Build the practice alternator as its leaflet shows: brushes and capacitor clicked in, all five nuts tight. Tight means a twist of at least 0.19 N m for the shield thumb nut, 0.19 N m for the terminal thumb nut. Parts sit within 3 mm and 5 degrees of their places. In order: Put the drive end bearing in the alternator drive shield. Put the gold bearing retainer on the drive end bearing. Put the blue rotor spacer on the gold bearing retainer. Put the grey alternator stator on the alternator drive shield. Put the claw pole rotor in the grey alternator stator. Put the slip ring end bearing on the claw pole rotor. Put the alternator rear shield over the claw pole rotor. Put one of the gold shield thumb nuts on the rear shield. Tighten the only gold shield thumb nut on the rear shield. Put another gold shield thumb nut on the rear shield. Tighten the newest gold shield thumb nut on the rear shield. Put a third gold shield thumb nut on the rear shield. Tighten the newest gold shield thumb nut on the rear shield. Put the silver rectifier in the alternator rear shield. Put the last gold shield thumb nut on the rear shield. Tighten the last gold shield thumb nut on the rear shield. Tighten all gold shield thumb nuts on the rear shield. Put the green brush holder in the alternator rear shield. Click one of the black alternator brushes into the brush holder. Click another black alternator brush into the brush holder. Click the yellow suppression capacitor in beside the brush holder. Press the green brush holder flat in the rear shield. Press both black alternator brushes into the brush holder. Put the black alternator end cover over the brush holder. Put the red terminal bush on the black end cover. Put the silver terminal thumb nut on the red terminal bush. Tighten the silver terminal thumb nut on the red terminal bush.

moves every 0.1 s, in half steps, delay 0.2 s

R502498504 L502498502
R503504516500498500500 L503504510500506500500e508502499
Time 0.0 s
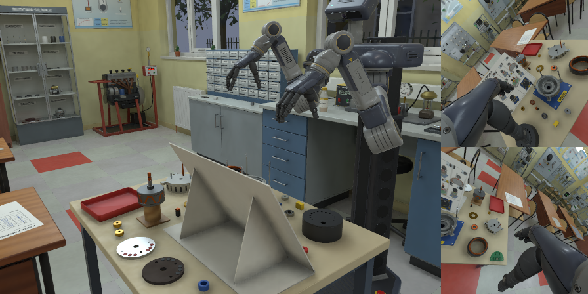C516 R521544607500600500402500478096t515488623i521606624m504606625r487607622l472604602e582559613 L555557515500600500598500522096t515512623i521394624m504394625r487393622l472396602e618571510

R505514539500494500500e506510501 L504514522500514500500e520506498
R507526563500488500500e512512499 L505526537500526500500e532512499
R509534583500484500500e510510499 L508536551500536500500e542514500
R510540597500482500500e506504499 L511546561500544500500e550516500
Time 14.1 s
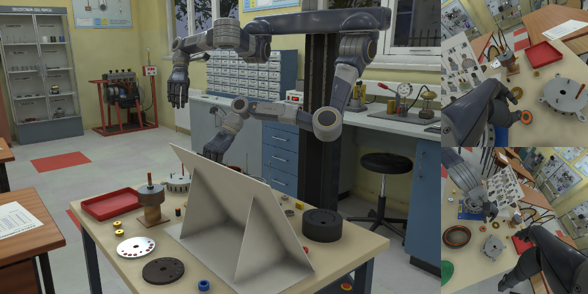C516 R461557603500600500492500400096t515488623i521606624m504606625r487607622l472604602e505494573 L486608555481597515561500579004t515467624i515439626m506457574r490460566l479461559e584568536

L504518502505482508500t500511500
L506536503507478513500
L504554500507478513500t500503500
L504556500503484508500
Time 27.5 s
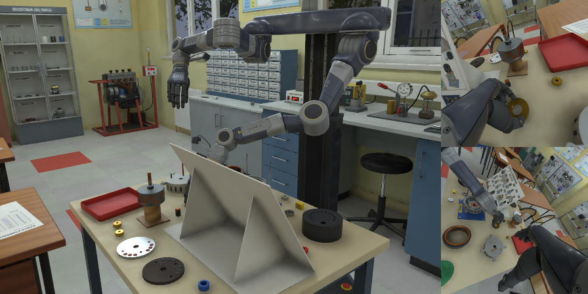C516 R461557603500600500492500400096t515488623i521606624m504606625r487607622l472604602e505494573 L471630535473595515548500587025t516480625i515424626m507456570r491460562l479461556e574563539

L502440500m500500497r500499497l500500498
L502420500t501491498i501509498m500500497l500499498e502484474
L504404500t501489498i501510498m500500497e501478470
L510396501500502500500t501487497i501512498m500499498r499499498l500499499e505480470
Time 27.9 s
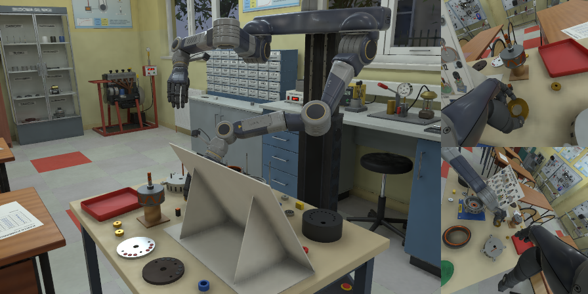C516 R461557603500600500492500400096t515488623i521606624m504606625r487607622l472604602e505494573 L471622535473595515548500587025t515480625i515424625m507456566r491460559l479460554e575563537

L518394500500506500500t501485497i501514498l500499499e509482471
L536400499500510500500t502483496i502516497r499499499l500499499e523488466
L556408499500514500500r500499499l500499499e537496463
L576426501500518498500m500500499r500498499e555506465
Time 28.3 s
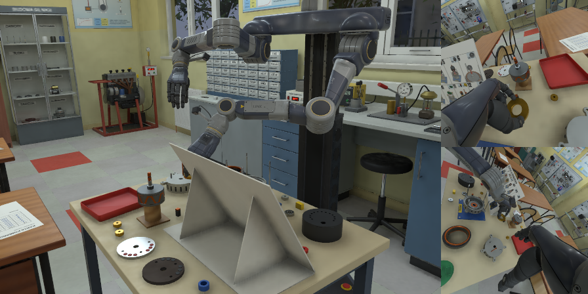C516 R461557603500600500492500400096t515488623i521606624m504606625r487607622l472604602e505494573 L473598535473595515551501586025t515480624i515424626m507455563r490458557l478459552e579558529

L588440500500524498500e567512468
L596452500500526498500e579518473
L600460499502526498500e584520481
L602470499502528498500e589522490
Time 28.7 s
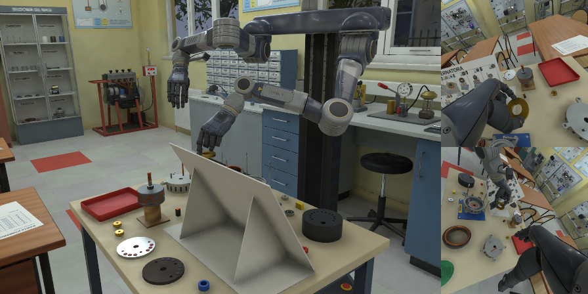C516 R461557603500600500492500400096t515488623i521606624m504606625r487607622l472604602e505494573 L490583534476595518563501578025t515480624i516424626m507455562r490457556l478458551e593561522

L600482501500526500500e593524498
L586510501500522500500
L568542500502518498500
L542572502502512500500
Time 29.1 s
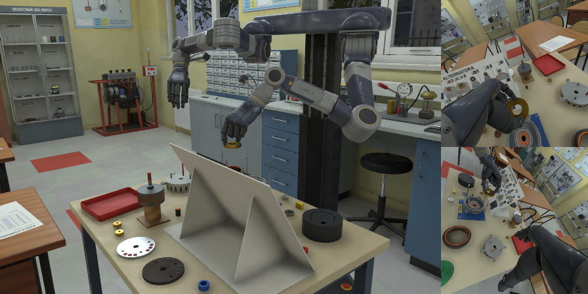C516 R461557603500600500492500400096t515488623i521606624m504606625r487607622l472604602e505494573 L511578534479595523576501565025t515480624i516424626m507455562r490457556l478458551e612567522

L522592502502506500500e553538557
L510600503e538530551
L504594502e526524544
L502572502
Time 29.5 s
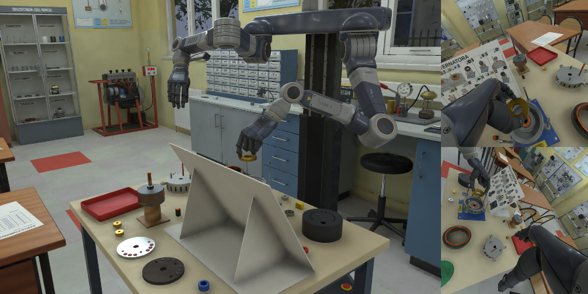C516 R461557603500600500492500400096t515488623i521606624m504606625r487607622l472604602e505494573 L519595534482595526581500559025t515480624i516424626m507455562r490457556l478458551e625575534

L502548502
L502524500
hold
hold
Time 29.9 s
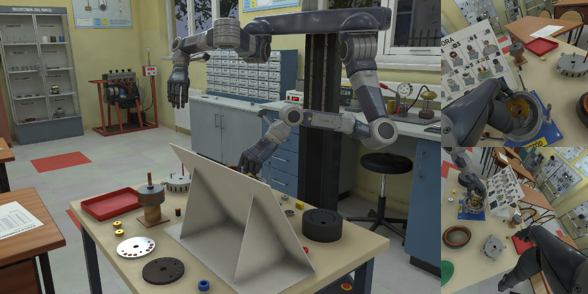C516 R461557603500600500492500400096t515488623i521606624m504606625r487607622l472604602e505494573 L519609534482595526581500559025t515480624i516424626m507455562r490457556l478458551e627578539

L502498502
hold
L502502502
L502508502
L502510502
L502508502
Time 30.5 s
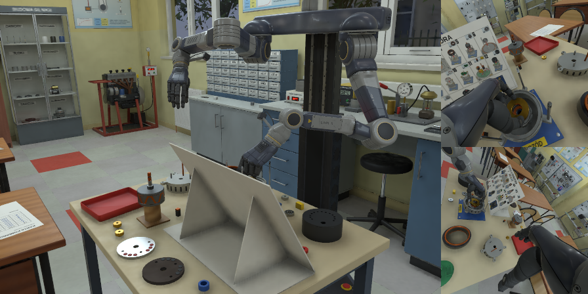C516 R461557603500600500492500400096t515488623i521606624m504606625r487607622l472604602e505494573 L519610534482595526581500559025t515480624i516424626m507455562r490457556l478458551e627578540

L502508500
L502508500
L502508502
L502508502
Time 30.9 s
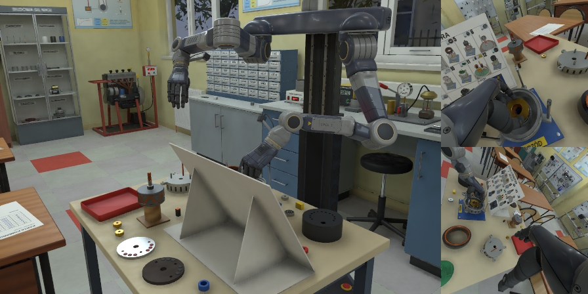C516 R461557603500600500492500400096t515488623i521606624m504606625r487607622l472604602e505494573 L519613534482595526581500559025t515480624i516424626m507455562r490457556l478458551e628579541

L502508502
L502506502
L502504502
L502500500
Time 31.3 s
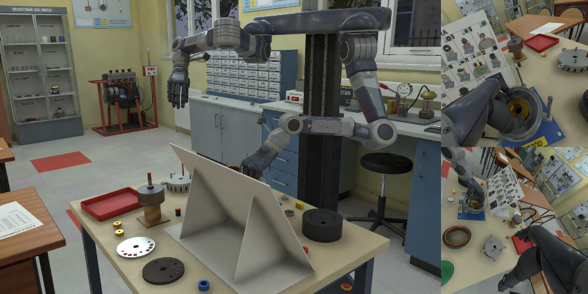C516 R461557603500600500492500400096t515488623i521606624m504606625r487607622l472604602e505494573 L519615534482595526581500559025t515480624i516424626m507455562r490457556l478458551e628579542

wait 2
L502500502
Lt501487498i501513498m500501502r500501502l500501501
Lt501496499i500506499m500501506r500503504l501502505
Lt500503500i499500500m500503509r500501506
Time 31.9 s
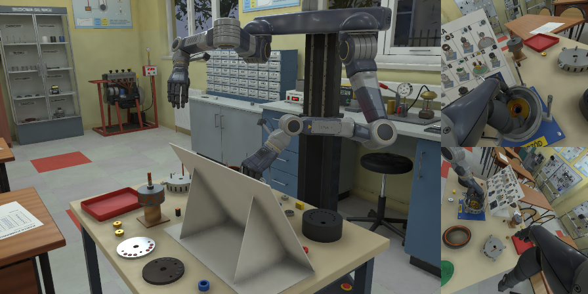C516 R461557603500600500492500400096t515488623i521606624m504606625r487607622l472604602e505494573 L519615534482595526581500559025t515480624i516424626m507455562r490457556l478458551e628579542

Lt500504500i499499500m500502508r500501504l501502506
Lt500505500i499498500m500500506
Lt500503500r500500502
L502500500t500501500r500500502l500500502
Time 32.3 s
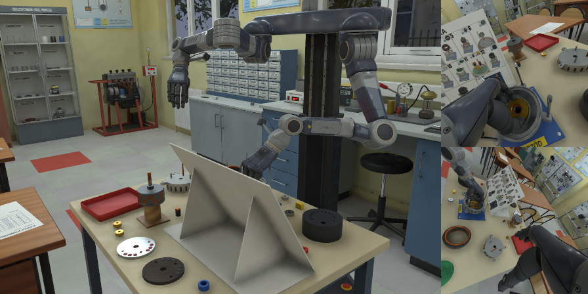C516 R461557603500600500492500400096t515488623i521606624m504606625r487607622l472604602e505494573 L519615534482595526581500559026t515482624i515424626m507458572r490459562l479461557e628579542

L502498500i500498500r500500502
L502478500r500500502
L502454500
L500426502i500501500e485482461
L500408502i500501500r500501501e478474448
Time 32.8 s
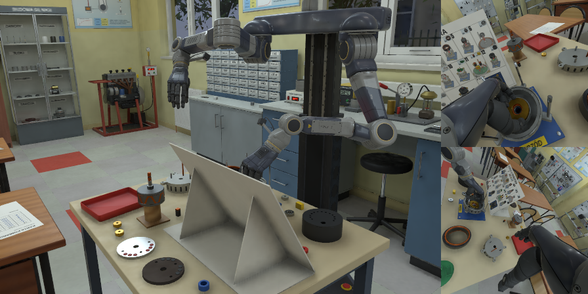C516 R461557603500600500492500400096t515488623i521606624m504606625r487607622l472604602e505494573 L519612534482595525581500559030t515484624i515422625m507457574r490459565l479461560e627578540

L502400502
L502404502500502500500t500497500i500504500
L500422504
L500446504t501491499i501509499m500500498r500500498l500500498
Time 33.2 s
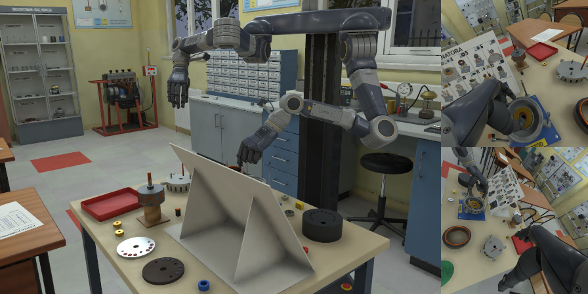C516 R461557603500600500492500400096t515488623i521606624m504606625r487607622l472604602e505494573 L519593534482595525581500559029t515484624i515423625m507457574r490460566l479461560e622573530

L502472502t500499500i500502500m500499500r500500501l501500500
L502490502500500500500t500494499i500507499m500500499r500500499l500500499
L502498500t500502500i500497500m499500501r500500501l500500501
Li500497500
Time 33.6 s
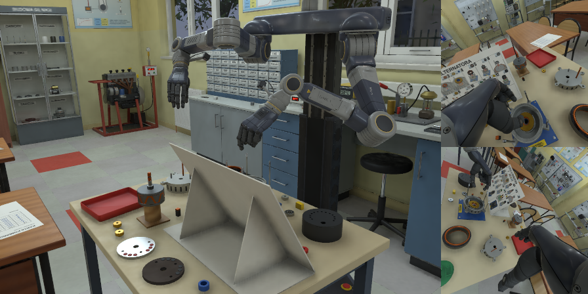C516 R461557603500600500492500400096t515488623i521606624m504606625r487607622l472604602e505494573 L519583535482595526581500558021t515479624i515429625m507457573r490460565l479461559e619570526

Lm500500501
hold
hold
L502500500
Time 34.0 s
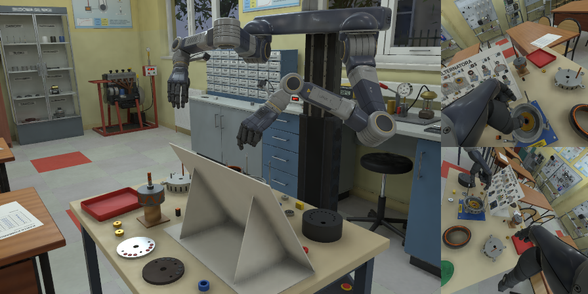C516 R461557603500600500492500400096t515488623i521606624m504606625r487607622l472604602e505494573 L519583534482595525581500558023t515480624i515427625m506457574r490460566l478461560e619570526

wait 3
B500502499
B500506497
B499511495
B499516494
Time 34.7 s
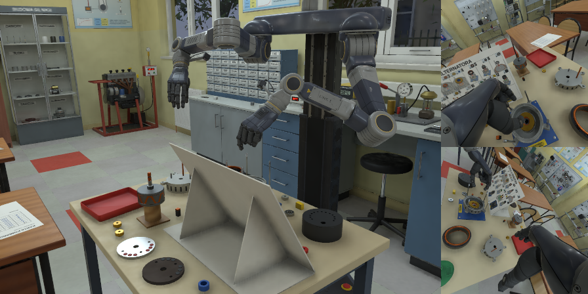C516 R462558603500600500492500400096t515488623i521606624m504606625r487607622l472604602e506494572 L519583534482595525581500558023t515480624i515427625m506457574r490460566l478461560e620570525

B499520492
B499525489
B499529487
B499534485
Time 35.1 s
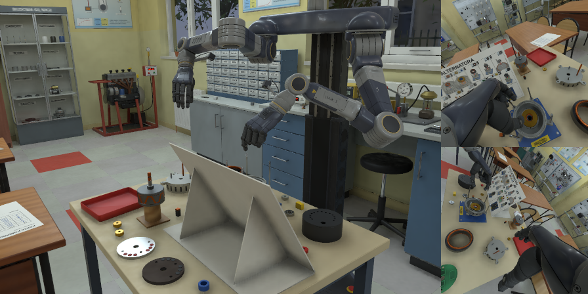C516 R467557601500600500490500400096t515488623i521606624m504606625r487607622l472604602e509494570 L523583531483595526583500556023t515480624i515427625m506457574r490460566l478461560e623570522

B499538484
B498542482
B498545480
B499549479
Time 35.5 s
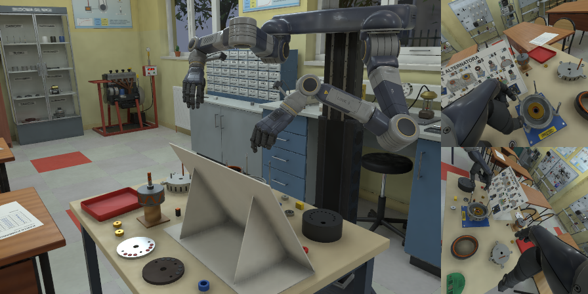C516 R480557597500600500485500401096t515488623i521606624m504606625r487607622l472604602e522494563 L532583524484595527585500552023t515480624i515427625m506457574r490460566l478461560e632570508

B499552478
B498555476
B498559474
B499562473
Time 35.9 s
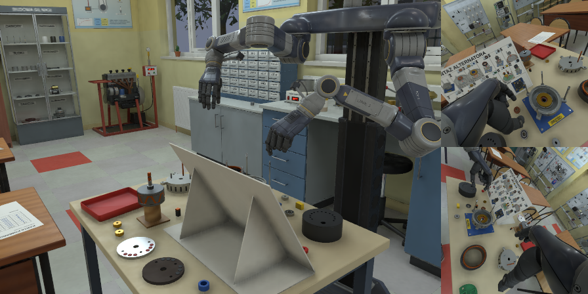C516 R496557590500600500478500402096t515488623i521606624m504606625r487607622l472604602e535494554 L544583514486595528589500546023t515480624i515427625m506457574r490460566l478461560e642570491

B499564472
B498565472
B498567471
B498569470
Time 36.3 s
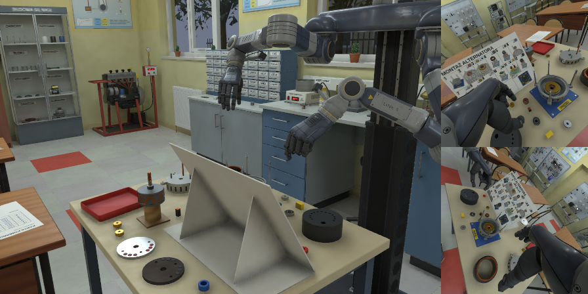C516 R513557582500600500471500404096t515488623i521606624m504606625r487607622l472604602e547494545 L555583503488595529592500539023t515480624i515427625m506457574r490460566l478461560e650570475

B498571469
B498571469
B499572469
B499572469
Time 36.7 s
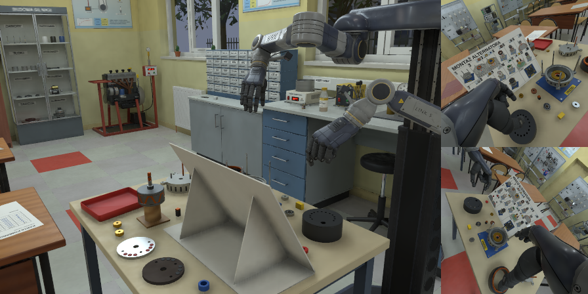C516 R536557569500600500461500408096t515488623i521606624m504606625r487607622l472604602e568494526 L569583485491595530596500529023t515480624i515427625m506457574r490460566l478461560e662570445

B498572469
B498572469
B499572469
B499571469
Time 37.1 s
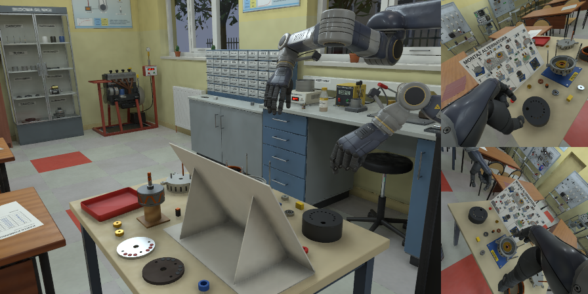C516 R554557555500600500454500411096t515488623i521606624m504606625r487607622l472604602e580494513 L580583470494595530598500521023t515480624i515427625m506457574r490460566l478461560e668570426

B498569470
B498567471
B498566471
B499564472
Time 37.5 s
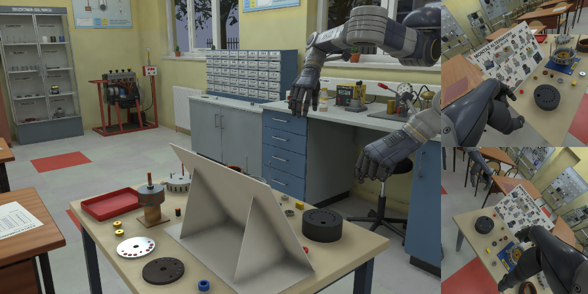C516 R572557539500600500446500416096t515488623i521606624m504606625r487607622l472604602e594494494 L589583452497595531599500512023t515480624i515427625m506457574r490460566l478461560e673570400

B499562473
B498559475
B498556476
B499552477
